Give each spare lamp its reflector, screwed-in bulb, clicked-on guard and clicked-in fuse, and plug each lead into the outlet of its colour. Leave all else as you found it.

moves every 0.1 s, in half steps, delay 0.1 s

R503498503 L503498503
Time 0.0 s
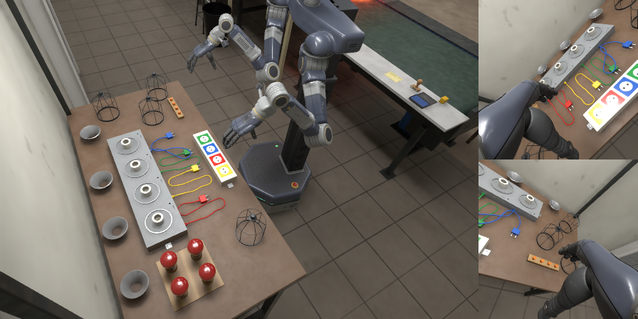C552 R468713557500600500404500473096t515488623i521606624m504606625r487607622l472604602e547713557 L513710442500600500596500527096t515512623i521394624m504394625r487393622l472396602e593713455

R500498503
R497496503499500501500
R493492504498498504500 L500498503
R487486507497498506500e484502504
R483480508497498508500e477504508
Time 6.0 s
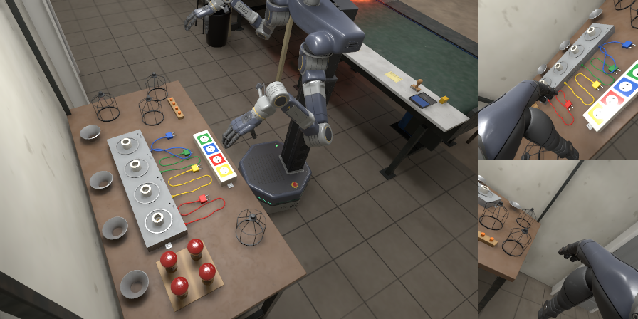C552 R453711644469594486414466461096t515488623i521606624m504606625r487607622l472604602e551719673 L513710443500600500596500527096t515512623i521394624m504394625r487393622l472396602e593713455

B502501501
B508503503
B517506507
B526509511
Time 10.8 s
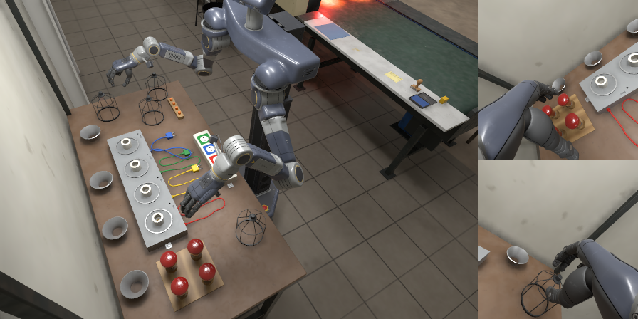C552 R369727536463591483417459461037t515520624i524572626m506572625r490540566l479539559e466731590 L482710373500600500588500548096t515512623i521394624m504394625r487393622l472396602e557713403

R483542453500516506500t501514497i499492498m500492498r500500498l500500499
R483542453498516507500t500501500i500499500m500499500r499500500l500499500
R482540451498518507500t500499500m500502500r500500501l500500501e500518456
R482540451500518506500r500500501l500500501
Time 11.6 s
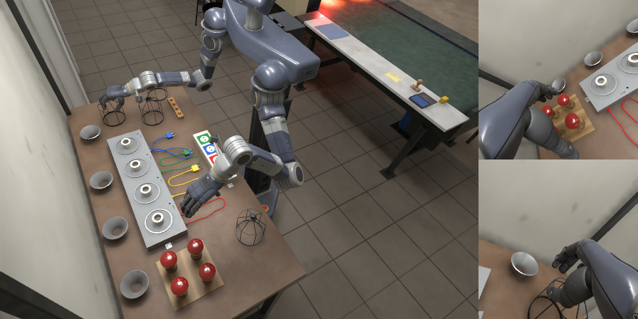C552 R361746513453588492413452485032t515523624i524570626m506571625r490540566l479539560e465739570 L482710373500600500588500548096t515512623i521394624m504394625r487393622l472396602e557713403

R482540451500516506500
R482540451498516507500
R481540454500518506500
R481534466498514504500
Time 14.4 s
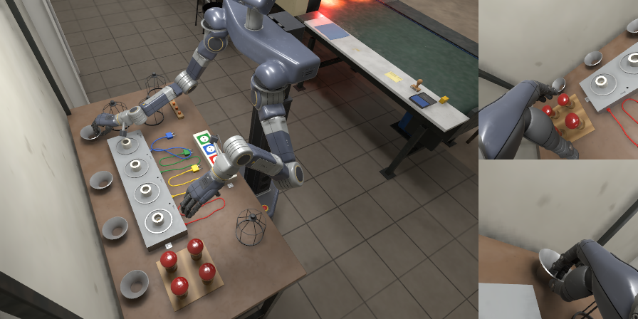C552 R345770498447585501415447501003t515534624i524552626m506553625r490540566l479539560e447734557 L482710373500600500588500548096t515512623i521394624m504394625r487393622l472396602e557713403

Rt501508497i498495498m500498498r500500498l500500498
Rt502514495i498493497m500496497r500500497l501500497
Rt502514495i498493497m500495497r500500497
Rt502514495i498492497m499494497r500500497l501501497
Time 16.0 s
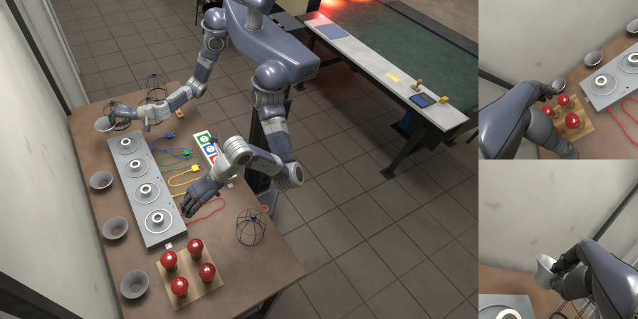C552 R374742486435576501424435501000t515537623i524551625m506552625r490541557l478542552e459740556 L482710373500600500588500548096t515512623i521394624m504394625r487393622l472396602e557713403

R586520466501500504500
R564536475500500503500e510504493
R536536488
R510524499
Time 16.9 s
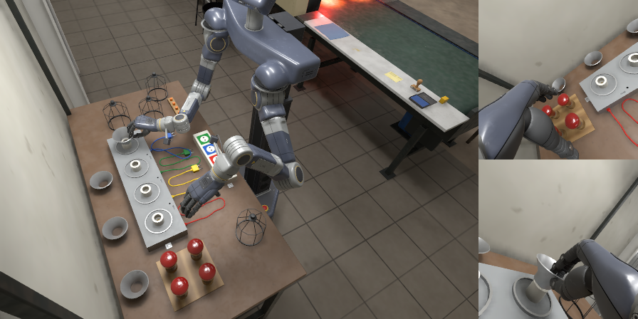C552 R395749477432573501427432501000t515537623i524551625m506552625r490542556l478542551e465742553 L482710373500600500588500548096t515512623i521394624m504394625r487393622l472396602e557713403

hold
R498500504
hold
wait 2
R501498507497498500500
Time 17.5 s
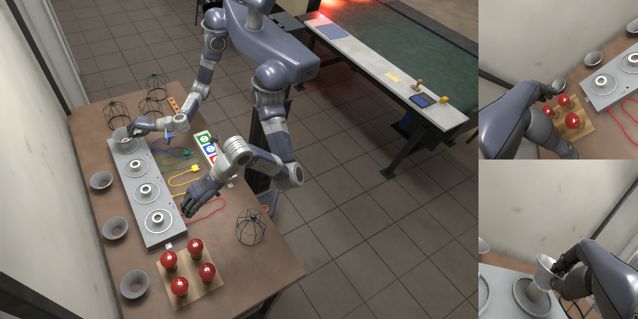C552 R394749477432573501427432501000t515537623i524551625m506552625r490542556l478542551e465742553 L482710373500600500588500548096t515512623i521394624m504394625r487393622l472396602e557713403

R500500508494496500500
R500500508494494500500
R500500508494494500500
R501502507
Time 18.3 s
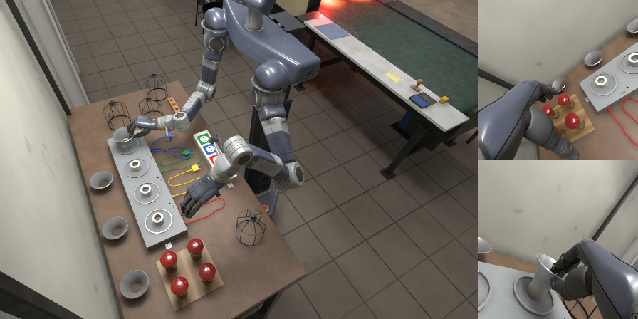C552 R394751478432573495427432501000t515537623i524551625m506552625r490542556l478542551e472743556 L482710373500600500588500548096t515512623i521394624m504394625r487393622l472396602e557713403

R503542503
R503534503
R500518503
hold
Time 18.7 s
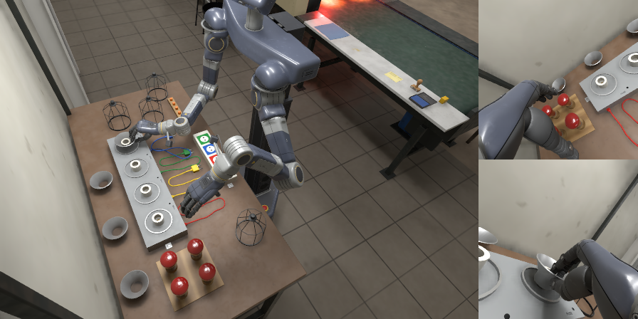C552 R394758478432573495427432501000t515537623i524551625m506552625r490542556l478542551e474743556 L482710373500600500588500548096t515512623i521394624m504394625r487393622l472396602e557713403

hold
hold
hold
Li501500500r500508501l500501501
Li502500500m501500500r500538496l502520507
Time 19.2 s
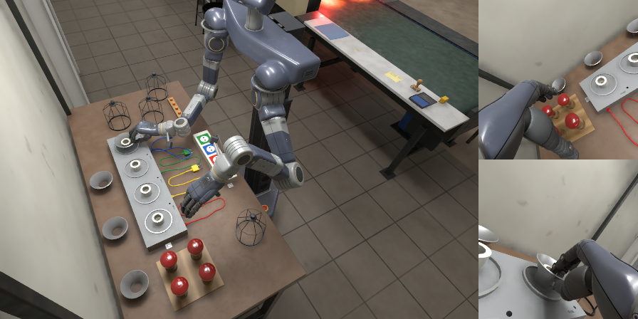C552 R394759478432573495427432501000t515537623i524551625m506552625r490542556l478542551e474743556 L482710373500600500588500548096t515512623i521394624m504394625r487393622l472396602e557713403

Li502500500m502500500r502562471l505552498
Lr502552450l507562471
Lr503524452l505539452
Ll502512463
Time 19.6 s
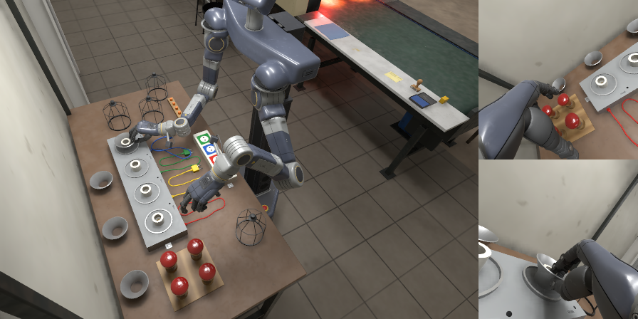C552 R394759478432573495427432501000t515537623i524551625m506552625r490542556l478542551e474743556 L482710373500600500588500548096t515512623i523394624m506394625r490459582l478459588e557713403

Ll500499484
Lr500500498l501500497
Rt501507498i499496499m500496498 L493502507500502500500t500492501i500511501m500508500l500499498
Rt500501500i500499500m500499500 L481508515499504501500t500488501i500515501m500512500
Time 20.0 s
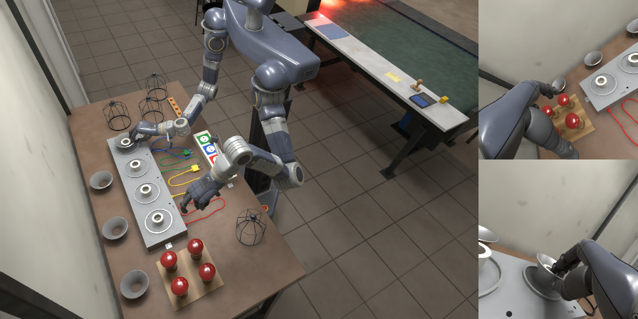C552 R394759478432573495427432501000t515537624i524551625m506552625r490542556l478542551e474743556 L482710373500600500588500548096t515512623i523395624m506394625r490460567l479462561e557713403

R503498503t500499500i500501500m500502500 L463518524498508504500t500487501i501513500m500512500
R506494503t500498500i500503500m500503500 L447526534496512507500t500488500i501511500m500512500
R521474505t500497500i500505500m500504500 L435532539496514507500t500487500i500512500m500512500
R544444505500498497500t500492500i500512500m500510500r500499502l500499501 L428534543497516508500t500488500i500512500m500512500
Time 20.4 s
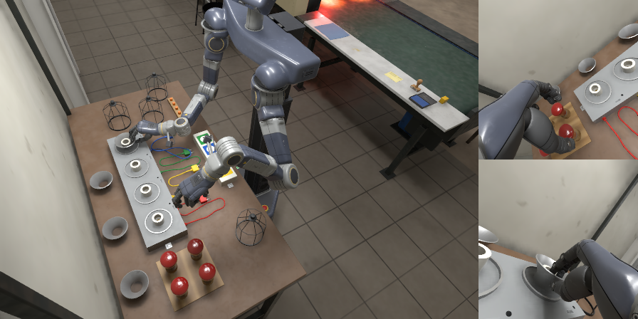C552 R395758478432573495427432501004t515535624i524553626m507555625r490542556l478542551e474743556 L472715378497600499591504542068t515495624i524414625m506411625r490460566l478461560e553716404

R545418507502494496500r500497503l501497503 L425536546497518508500t500488500i500512500m500512500e471522513
R528402506500490494500t500496500r500499506l501498505 L425538546495518510500t500490500i500505500m500512500e471520513
R508394506500486492500t501500500r500500504 L424538545495516510500t500491500i500505500m500505500e469520513
R498392507502484490500r500500503 L422538546498516510500t500498500i500504500m500505500
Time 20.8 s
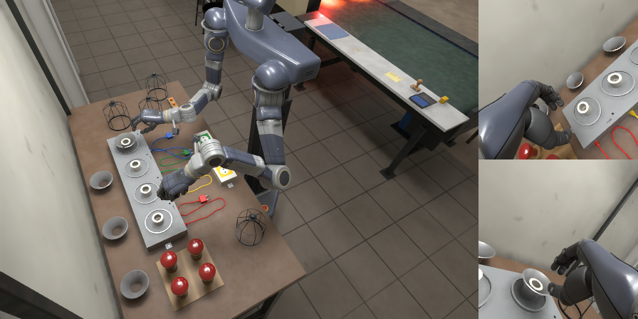C552 R403739479435576491424435497021t515528624i524564626m507564625r490540561l478539555e479744557 L455724387490599497595510529040t515481624i524426625m506426625r490460566l478461560e546721407

R492396518503482489500t500501500r500500502l500500502e425486496 L422536546498518510500t500497500i500503500
R489402535505480487500r500500502 L424536545498516510500t501491498i499505499m500506498r500500499l501500499
R481418559505478487500r500500502l500500502 L425538546498516510500t500498500i500501500m501501500l501500500
R474444580505478487500r500500502 L425538546498516510500i500499500
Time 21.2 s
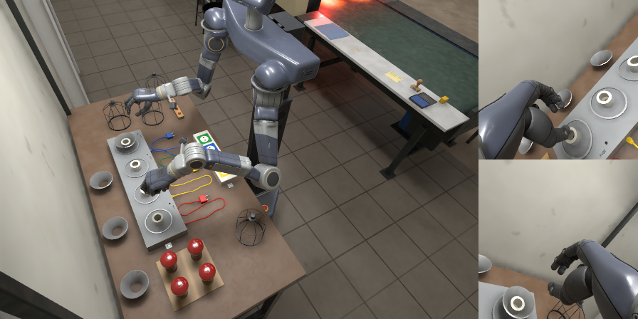C552 R401717484444581485420442484020t515529624i524565626m507564625r490540564l478539557e465741556 L437732397483599498597517517028t516474624i523431625m506431624r490460566l479461560e539725410

R469468595503480489500r500500502l501500502 L425536546498518510500
R467486602505482490500 L425536543498518510500e463500502
R466496604505484490500 L425538543498516510500e462498500
R466498601505482490500 L425538543500516511500e459496503
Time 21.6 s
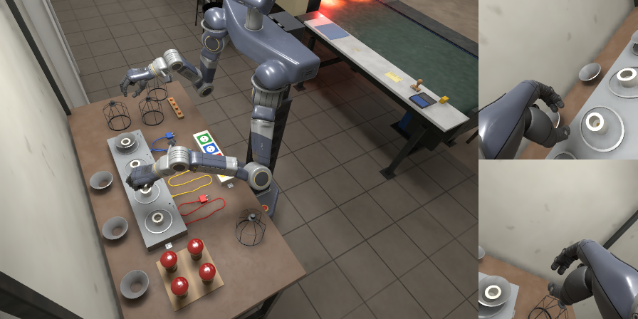C552 R394711505454586480419450470020t515529624i524565626m507564625r490540566l479539559e467741562 L420741406477597500597523503032t515477624i524430625m507430625r490460566l479461560e530726411

R466498601506482492500 L424536542500516511500
R467500602506484492500e484484550 L424536542500516511500
R467500602506482492500 L424536542501516510500
R467498602506482492500 L424536542501516510500
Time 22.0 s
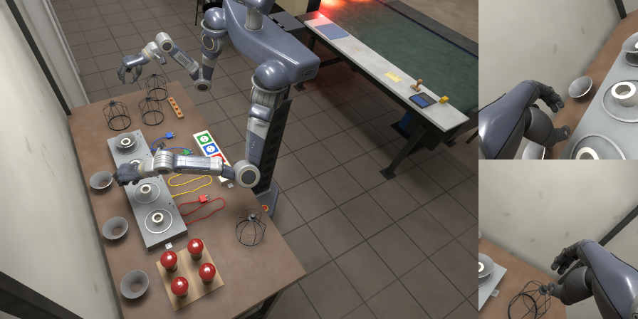C552 R386712528462590479420457458020t515529624i524565626m507564625r490540566l479539559e466740571 L402750416470595503595530491032t515477624i524429625m507430625r490460566l479461560e520725412

R468498600506484492500 L427536539501516510500
R469498595506484492500 L431538535501514510500
R475496581506486495500 L447532525500510508500
R483498558504490496500 L469524513
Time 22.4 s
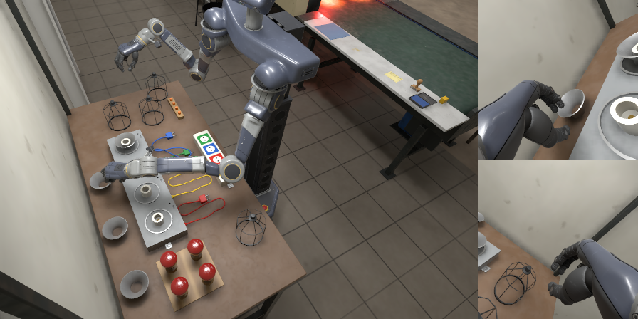C552 R379711549471593479424464446020t515529624i524565626m507564625r490540566l479539559e461734583 L386759425465593508591536481032t515477624i524429625m507430625r490460566l479461560e507721415

R492498532503494497500 L487514504
R500496511 L499506499501500501500
R503498500
L504498499
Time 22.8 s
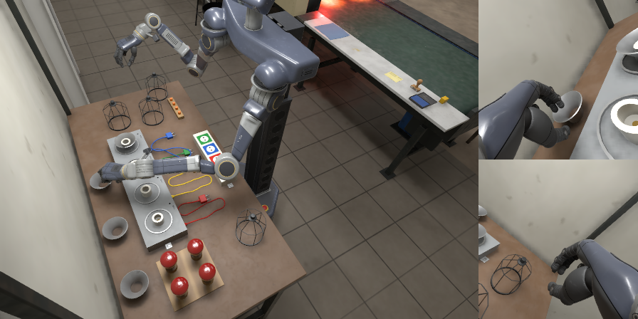C552 R377711556473594479426466443020t515529624i524565626m507564625r490540566l479539559e458730587 L383762426464593508591537480032t515477624i524429625m507430625r490460566l479461560e502721417

hold
hold
hold
R504498496 L504496502
hold
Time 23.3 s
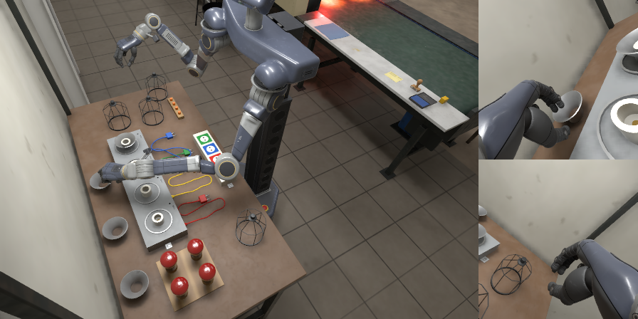C552 R377711556473594479425466443020t515529624i524565626m507564625r490540566l479539559e458730587 L383762426464593508591537480032t515477624i524429625m507430625r490460566l479461560e502721417

hold
hold
L497508500t500496500i500503500m500504500
L490520501t500495500i500504500m500505500
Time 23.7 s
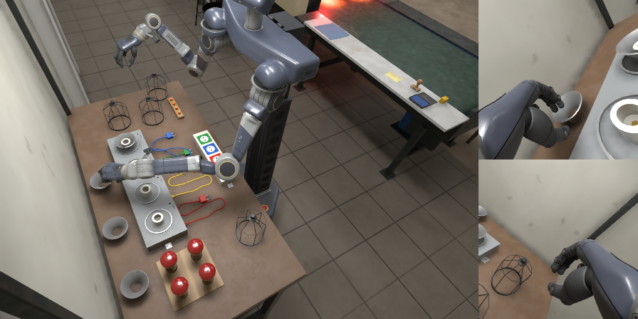C552 R377711555473594479425466443020t515529624i524565626m507564625r490540566l479539559e458730587 L383762426464593508591537480032t515476624i524430625m507430625r490460566l479461560e502721417

L483532505t500495500i500504500m500505500
L479540506t500495500i500505500m500505500
L483532505t500496500i500504500m500505500
L491516503t500496500i500505500m500505500
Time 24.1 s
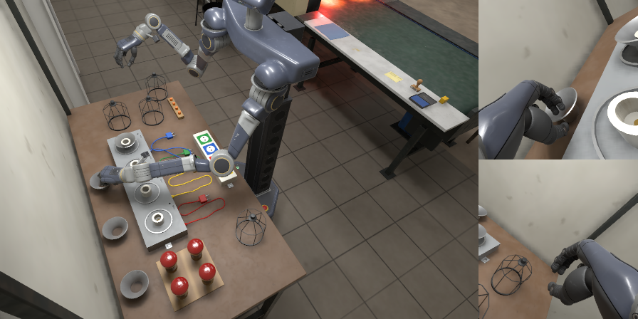C552 R377711555473594479425466443020t515529624i524565626m507564625r490540566l479539559e458730587 L379769427464593508591537480019t515470624i524435625m507437625r490460566l479461560e498720421

Lt500496500i500505500m500506500
Lt500496500i500505500m500506500
L503498500t500495500i500505500m500506500
Lt500495500i500505500m500506500
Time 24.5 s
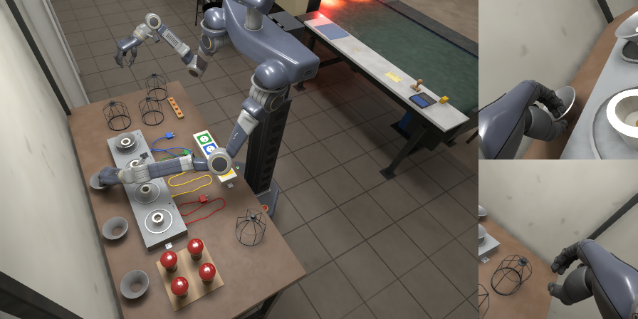C552 R377711555473594479425466443020t515529624i524565626m506564625r490540566l479539559e458730587 L378771427464593508591537480008t515465625i524441625m507444626r490460566l479461560e496720422

Lt500495500i500505500m500505500
Lt500495500i500505500m499501500
Lt500496498i500502499m499503498
Lt500490496i499504498m499506497r500500498l500500498
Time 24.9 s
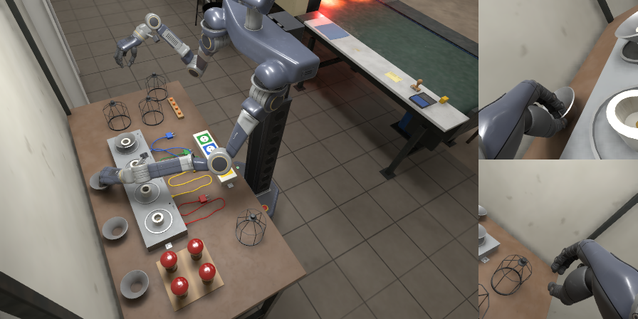C552 R377711555473594479425466443020t515529624i524565626m506564625r490540566l479539559e458730587 L378771427464593508591537480001t515462625i524446626m506447626r490460566l479461560e496720422

Lt501484493i498506497m499510495r500500497
Lt502483493i498507497r500500497l500500497
Lm499510495r500500497
Lr500500497l501500498
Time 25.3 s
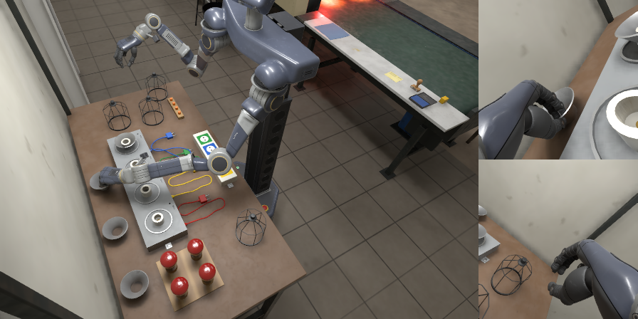C552 R377711555473594479425466443020t515529624i524565626m506564625r490540566l479539559e458730587 L378771427463593508590537480000t515461624i523447625m506448626r490460562l479461557e496720422

Lr500500497l501499498
Lr500500497l501499498
L503500497l500500498
Lr500499497l500500498
hold
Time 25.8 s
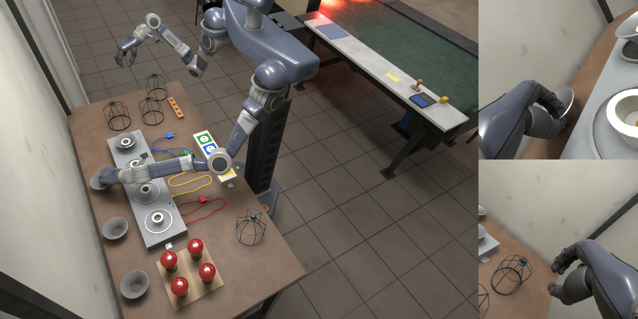C552 R377711555473594479425466443020t515529624i524565626m507564625r490540566l479539559e458730587 L378771427463593508590537480000t515461624i523447625m506448626r490460559l479460554e496720422

Ll500499498
hold
Lr499499499
L504496499
L504492499
L504482502503500509500r500498499l500499499
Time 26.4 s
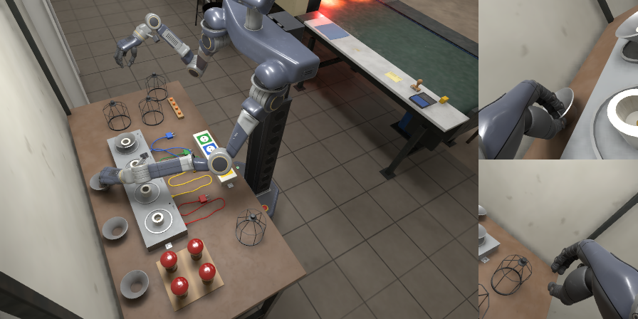C552 R377711555473594479425466443020t515529624i524565626m507564625r490540566l479539559e458730587 L378770427463593508590537480000t515461624i523447625m506448625r490458556l478459551e496720422

L507466502505502523500
L525452506508504529500e551534504
L552444517506508527500e571542502
L574442529506512521500t501485495e583544509
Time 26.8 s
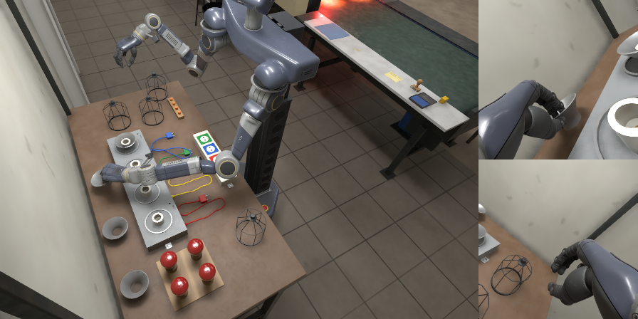C552 R377711555473594479425466443020t515529624i524565626m507564625r490540566l479539559e458730587 L381762428450585512583552479000t515460623i523447625m505448625r490457555l478458551e502725423

L585442535505514517500e583542518
L590444536505516514500e579536525
R503500500 L589446539507518513500
L582462535505516511500
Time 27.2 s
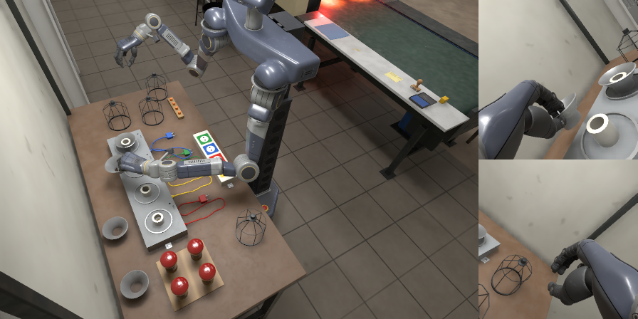C552 R377711555473594479425466443020t515529624i524565626m507564625r490540566l479539559e458730587 L399749436440577521573563473000t515460624i523446625m505448626r490457555l478458551e521735426

L570490530505514509500
L548510521504510504500
L522520509
L506518503500502500500
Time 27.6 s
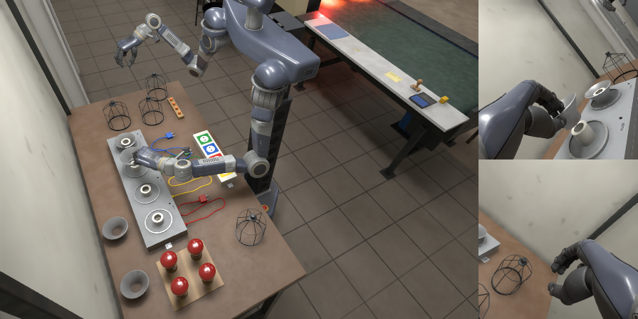C552 R377711555473594479425466443020t515529624i524565626m506564625r490540566l479539559e458730587 L411747442438573528567568470000t515460624i523446625m505448626r490457555l478458551e532740437

hold
hold
hold
L506500503497496503500
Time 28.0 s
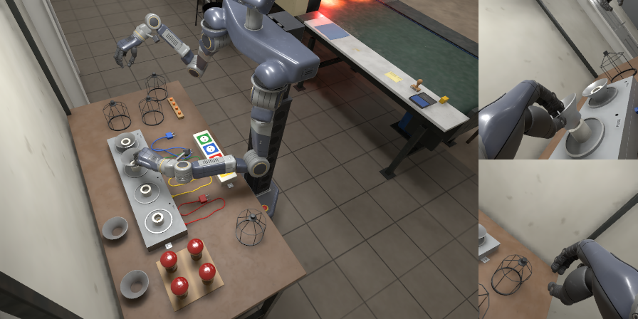C552 R377712555473594479425466443020t515529624i524565626m507564625r490540566l479539559e458730587 L411749442438573528566568469000t515460624i523446625m505448626r490457555l478458551e532741438

L505502506493492504500
L504502507491492505500
L504502507493492504500
L504504504
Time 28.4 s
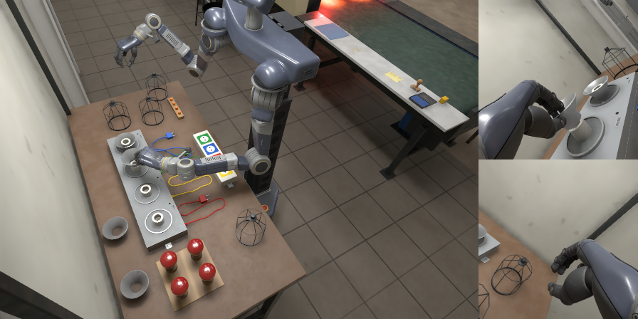C552 R377712555473594479425466443020t515529624i524565626m507564625r490540566l479539559e458730587 L412750443435573521566569469000t515460624i523446625m505448626r490457555l478458551e534742442

L503506500499498501500
L501512499
L503518500
L503532500
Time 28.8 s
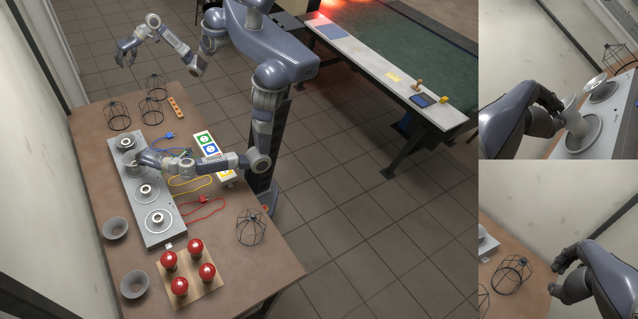C552 R377712555473594479425466443020t515529624i524565626m507564625r490540566l479539559e458730587 L412752443434572519566569470000t515460624i523446625m505448626r490457555l478458551e535742444

L503542500t500486495i498508497
L503532500
L503516500
hold
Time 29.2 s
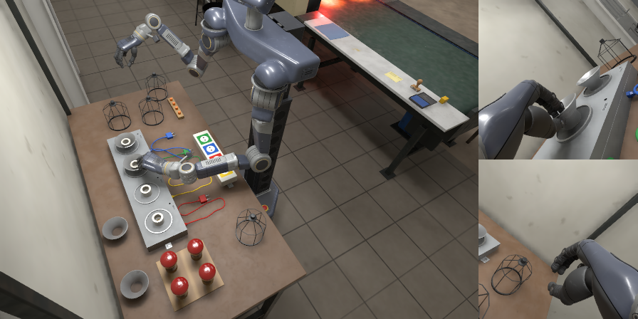C552 R377712555473594479425466443020t515529624i524565626m507564625r490540566l479539559e458730587 L412760443434572519566569470000t515460624i523446625m505448626r490457555l478458551e535743446

L501500499
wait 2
Lt500489496i499506498m500507496
Lt500496499i500502499m500503499
Lt500501500i500499500m500499500
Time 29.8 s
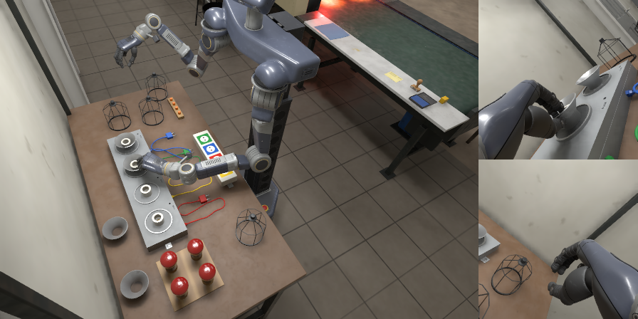C552 R377712555473594479425466443020t515529624i524565626m507564625r490540566l479539559e458730587 L412760443434572519566569470000t515460624i523446625m506448626r490457555l478458551e535743446

Lt500502500i500498500m500498500
Lt500503500i500497500m500497500
Lt500504500i500496500m499496500
Lt500512500i500488500m500487499r500502504l500502504
